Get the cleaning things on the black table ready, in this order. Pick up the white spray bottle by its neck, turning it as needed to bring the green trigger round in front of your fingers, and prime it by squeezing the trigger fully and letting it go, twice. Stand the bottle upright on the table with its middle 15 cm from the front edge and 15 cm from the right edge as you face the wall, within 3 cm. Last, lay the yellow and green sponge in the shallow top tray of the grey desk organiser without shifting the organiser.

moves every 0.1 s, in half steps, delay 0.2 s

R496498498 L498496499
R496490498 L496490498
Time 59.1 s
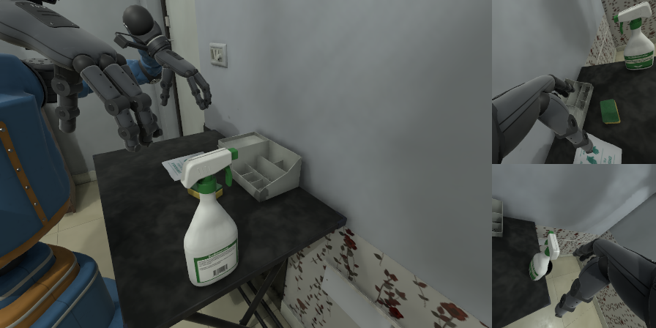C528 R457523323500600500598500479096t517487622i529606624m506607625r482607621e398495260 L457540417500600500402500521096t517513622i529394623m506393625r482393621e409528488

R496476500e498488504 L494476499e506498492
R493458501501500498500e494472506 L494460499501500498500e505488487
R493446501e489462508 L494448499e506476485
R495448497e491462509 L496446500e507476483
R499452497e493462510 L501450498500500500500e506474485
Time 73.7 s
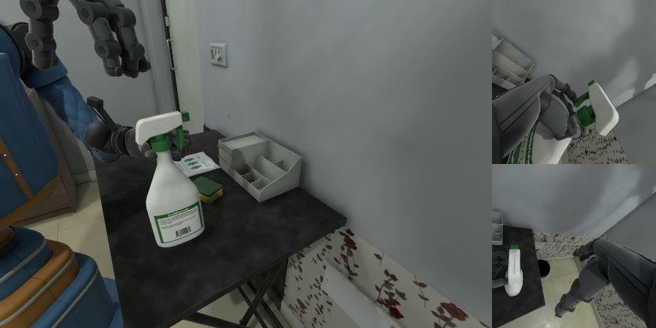C528 R457504323500600500598500479096t517487622i529606623m506607625r482607621e394477263 L465546355555500417417499445034t517491624i526429625m506452624r486458556e378582437

Lm500491503
hold
L497494501498498499500t506472494i499512497m500492501
Lt507478495i499515496m500501499
Lt507480496m500509497
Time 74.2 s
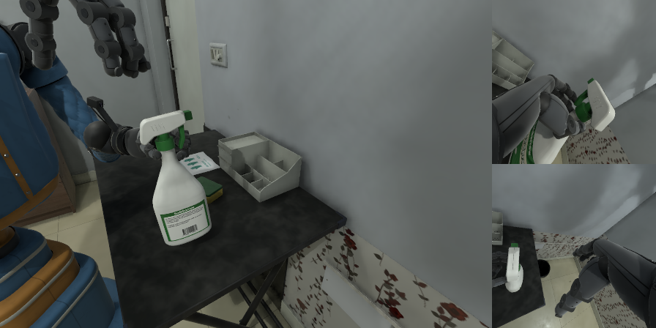C528 R457504323500600500598500479096t517487622i529606623m506607625r482607621e394477263 L465546355555500417417498445031t516481623i526427625m506440628r486458556e378582437

hold
hold
Lm500506498
hold
hold
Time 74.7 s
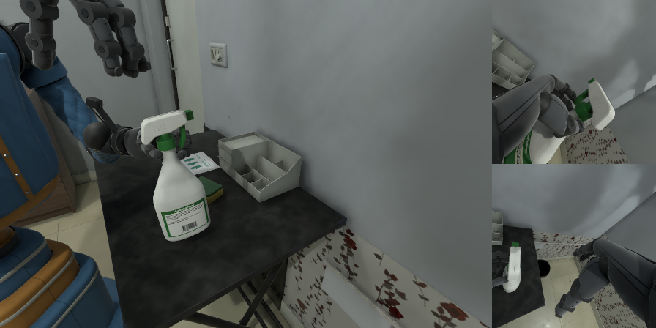C528 R457504323500600500598500479096t517487622i529606623m506607625r482607621e394477263 L465546355556499417417498444031t516481624i526427625m506440628r486458556e377583436

Lt501493500i500502500m500509496r500502510
Lt501489499i500504500m500511495r500502508
Lt502484498i500506499m500511495r500500503
Lt505481497i499511498m500507497r500500497
Lr500500497
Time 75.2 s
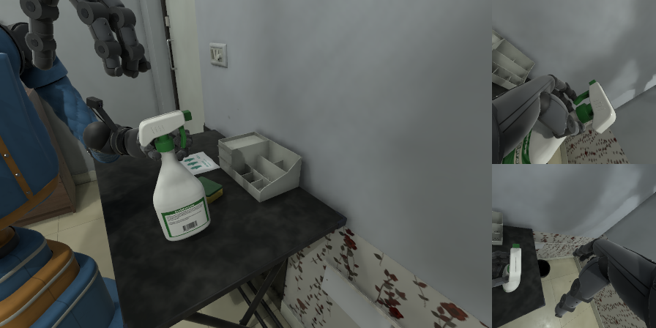C528 R457504323500600500598500479096t517487622i529606623m506607625r482607621e394477263 L465546355556499417417498444035t514485624i526423625m506443627r487460563e377583436

Lt506481497r500500497
hold
Li500501500r500500498
Lt504488499m500506497
Lt504489499
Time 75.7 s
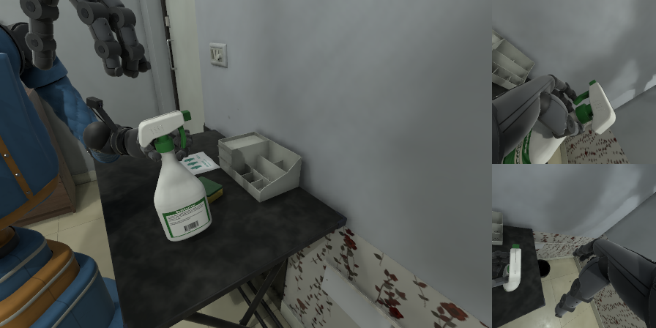C528 R457504323500600500598500479096t517487622i529606623m506607625r482607621e394477263 L465546355556499417417498444034t514484624i526424625m506443627r487459559e377583436

Li499508499m500505498
Lm500504498
hold
hold
hold
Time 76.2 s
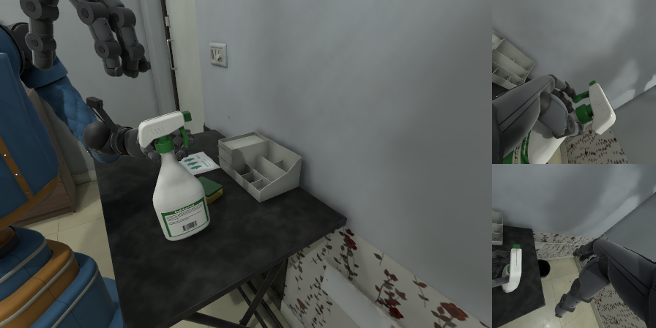C528 R457504323500600500598500479096t517487622i529606623m506607625r482607621e394477263 L465546355556499417417498444038t513485624i527419625m506443627r487459558e377583436

hold
hold
Li500495500
hold
Li500496500
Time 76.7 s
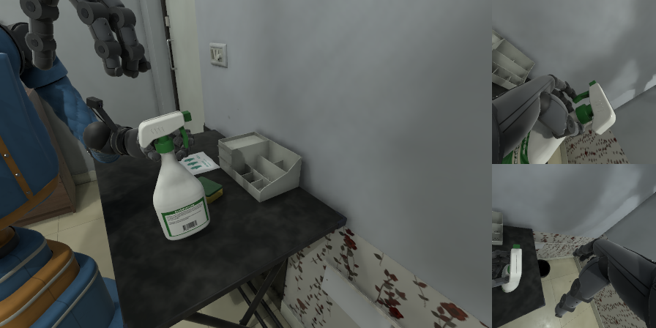C528 R457504323500600500598500479096t517487622i529606623m506607625r482607621e394477263 L465546355556499417417498444037t513485624i527419625m506443627r487459558e377583436

Lt505490499i500501500
hold
Lt504491499
hold
hold
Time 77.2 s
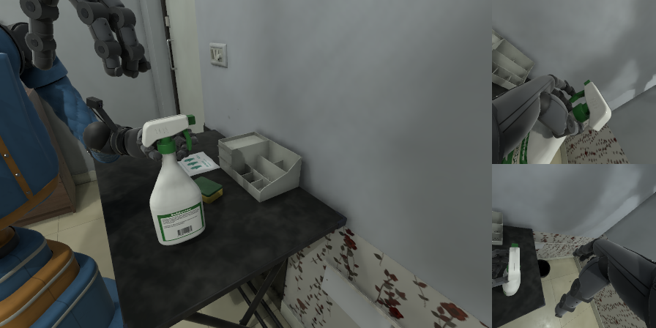C528 R457504323500600500598500479096t517487622i529606623m506607625r482607621e394477263 L465546355556499417417498444040t514483624i527410625m506443627r487459558e377583436

hold
Lt504487498i500505500m500509495r500500508
Lt505475494i499512500m500515492r500500505
Lt506465490i499517500m500519490r500499501
Lr500500497
